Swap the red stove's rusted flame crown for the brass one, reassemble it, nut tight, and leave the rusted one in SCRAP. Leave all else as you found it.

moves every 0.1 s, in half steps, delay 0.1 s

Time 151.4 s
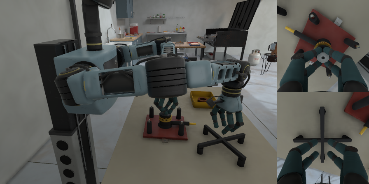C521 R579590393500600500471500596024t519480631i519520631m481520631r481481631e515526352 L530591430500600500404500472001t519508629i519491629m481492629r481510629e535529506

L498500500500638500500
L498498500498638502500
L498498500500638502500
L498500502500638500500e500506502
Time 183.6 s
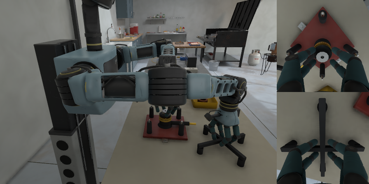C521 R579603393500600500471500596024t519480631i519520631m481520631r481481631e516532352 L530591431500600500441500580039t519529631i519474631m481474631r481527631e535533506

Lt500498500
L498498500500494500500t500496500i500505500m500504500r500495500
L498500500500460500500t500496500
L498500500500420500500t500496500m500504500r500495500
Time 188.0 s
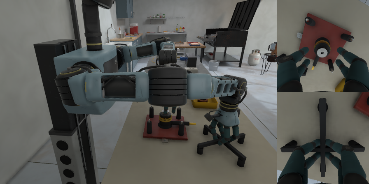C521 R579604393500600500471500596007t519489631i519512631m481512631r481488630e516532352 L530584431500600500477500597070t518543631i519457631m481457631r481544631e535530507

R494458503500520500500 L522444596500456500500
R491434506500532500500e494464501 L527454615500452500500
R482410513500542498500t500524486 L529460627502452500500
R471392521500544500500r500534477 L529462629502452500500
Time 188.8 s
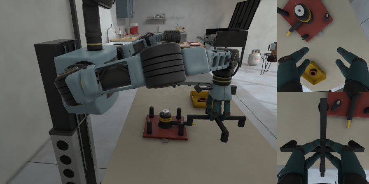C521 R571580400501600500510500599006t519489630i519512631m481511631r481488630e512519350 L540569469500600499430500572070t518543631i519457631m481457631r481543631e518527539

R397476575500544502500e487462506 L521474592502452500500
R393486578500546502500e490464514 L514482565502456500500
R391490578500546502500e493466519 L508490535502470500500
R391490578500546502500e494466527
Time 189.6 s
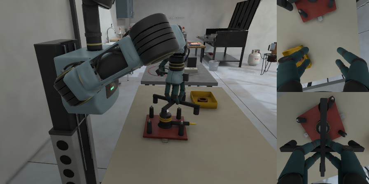C521 R536575426501600500560500580006t519489630i519512631m481511631r481488630e508506355 L544564485500600500412500547070t518543631i519457631m481457631r481543631e506530549

R460528527502546502500e504494526
R482534511502540502500t499523487i500465475e505500517
R492524501502526502500
hold
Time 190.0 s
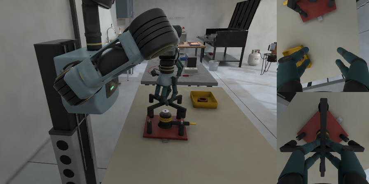C521 R530580431500600500579500562006t519489630i519512631m481511631r481488630e508503360 L544564486500600500412500547070t518543631i519457631m481457631r481543631e507529549

R496498499500504500500
hold
L496498499
hold
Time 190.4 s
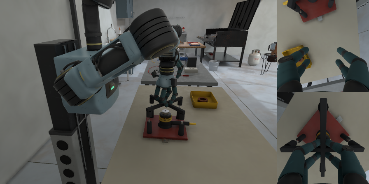C521 R529581431500600500581500559006t518489630i519512630m481511631r481489630e508503361 L544564485500600500412500547070t518543631i519457631m481457631r481543631e507530549

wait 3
R497496496 L495498497
hold
hold
L497498496
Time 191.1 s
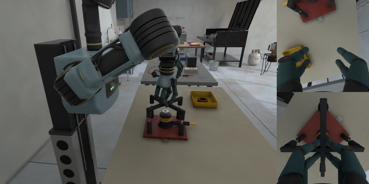C521 R530581431500600500581500559006t518489630i519512630m481511631r481489630e508504361 L544564485500600500412500547070t518543631i519457631m481457631r481543631e507529549

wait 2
R496500499500498500500
R496506499
R496512499500496500500
R498516498
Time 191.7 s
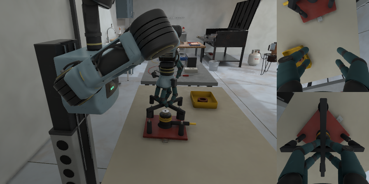C521 R529582431500600500580500560006t518489630i519512630m481511631r481489630e509504361 L544564485500600500412500547070t518543631i519457631m481457631r481543631e507529549

R498518498
R497520496
R495516497
R496510499
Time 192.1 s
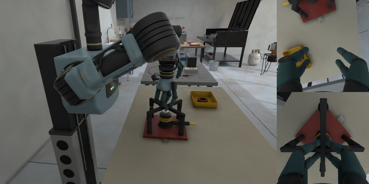C521 R530585431500600500579500561006t518489630i519512630m481511631r481489630e510505361 L544564485500600500412500547070t518543631i519457631m481457631r481543631e507529549

R496504499
hold
hold
R498500498500498500500t500518491i500472482m500472483r500527484
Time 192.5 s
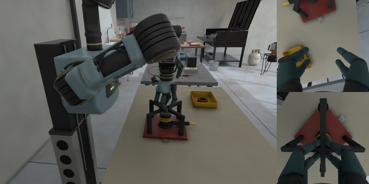C521 R529587431500600500579500561006t518489630i519512630m481511631r481489630e510506361 L544564485500600500412500547070t518543631i519457631m481457631r481543631e507529549

Rt500506498i500490496m500490496r500510496
Rt500499500i500501500m500501500r500499500
Rt500497500i500503500m500503500r500497500
R498494498t500495500i500504500m500505500r500495500
R498486498t500482500i500517500m500518500r500483500
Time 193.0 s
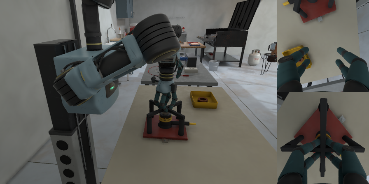C521 R529587431500600500579500562011t519487631i519514631m481513631r481486631e510506361 L544564485500600500412500547070t518543631i519457631m481457631r481543631e507529549

R497468496t500472500i500528500m500528500r500472500
R499452496t500466500i500535500m500535500r500465500
R510438486t500464500i500538500m500538500r500462500e483480484
R524432476t500477500e482482479
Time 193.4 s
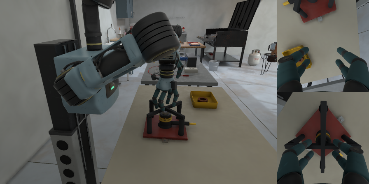C521 R529583431500600500579500562063t519459631i519539632m481538632r481461631e509505360 L544564485500600500412500547070t518543631i519457631m481457631r481543631e507529549

R546440456t500487499e483490470
R565450441e488502463
R578460429e492510465
R583464424e495512468
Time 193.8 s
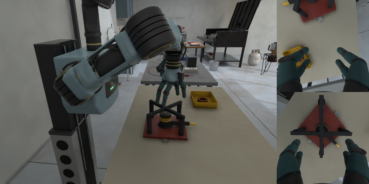C521 R536572425500600500579500562112t519435631i519565631m481565632r481435631e506503355 L544564485500600500412500547070t518543631i519457631m481457631r481543631e507530549

R581468426e498512476
R576472431e499512482
R562478443
R546482456
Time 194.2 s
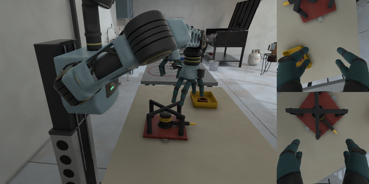C521 R551566412499600500579500562112t519434631i519566631m481566631r481434631e506505350 L544564485500600500412500547070t518543631i519457631m481457631r481543631e507529549

R524488474
hold
hold
hold
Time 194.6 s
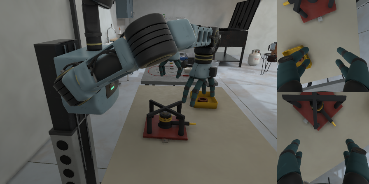C521 R557564407499600500579500562112t519434631i519566631m481566631r481434631e506506350 L544564485500600500412500547070t518543631i519457631m481457631r481543631e507529549

hold
hold
hold
R498500498
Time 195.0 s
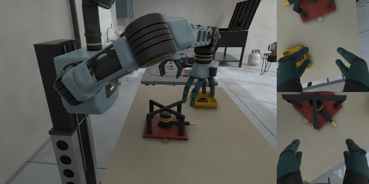C521 R557564407500600500579500562112t519434631i519566631m481566631r481434631e506506350 L544564485500600500412500547070t518543631i519457631m481457631r481543631e507529549

hold
hold
hold
hold
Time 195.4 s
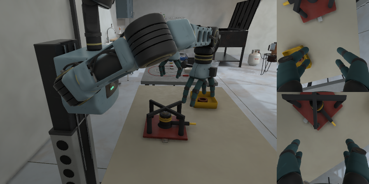C521 R557564407500600500579500562112t519434631i519566631m481566631r481434631e506506350 L544564485500600500412500547070t518543631i519457631m481457631r481543631e507529549

done
